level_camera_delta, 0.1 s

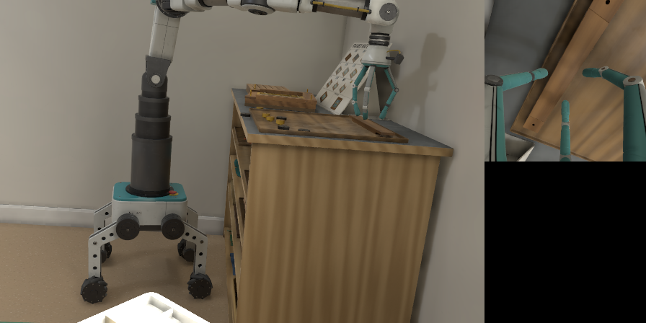R 398 171 1449, 0 100 0, -100 0 -6, 68, tips 0 -41 199, 35 20 200, -35 20 199. Base. Camera 1016, 2 23 97, 100 -8 0

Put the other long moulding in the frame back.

R498517501501500500501t500499500i500500500m500500500 B500500500
